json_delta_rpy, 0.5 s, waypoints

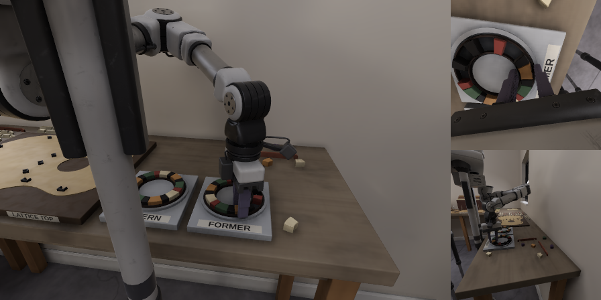R 228 -348 899, 0 0 -100, -100 -8 0, 29. Base. Camera -157 -253 1220, 89 -14 -44, -14 -99 2

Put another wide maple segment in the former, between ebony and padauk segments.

{"arm": {"position": {"x": 26.8, "y": -24.1, "z": 30.0}, "rotation": {"roll": -0.6, "pitch": -0.2, "yaw": -0.1}}, "base": {"forward": 0.1, "left": 0.1, "turn_left": 0.0}}
